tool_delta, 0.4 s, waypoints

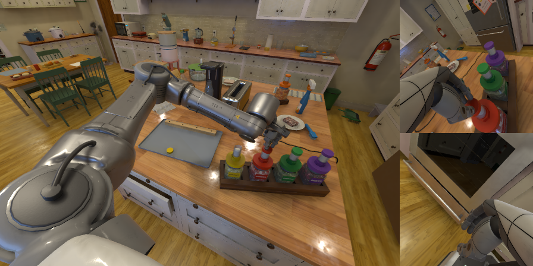R 218 1131 -328, 0 100 1, -23 0 -97, 30, tips 15 28 134, 25 74 135, 6 74 135, -11 74 131. L 281 444 450, 0 100 0, -79 0 -61, 12, tips 16 -36 134, 25 -64 136, 7 -64 136, -11 -44 71. Base. Head 35 40. Camera 1603, 0 64 76, 100 0 0

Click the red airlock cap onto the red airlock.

R500500500500500500499t499500500i500500500m500500500 L500500518500500500499t500500501i500500500m500500500r500500500 B500500500
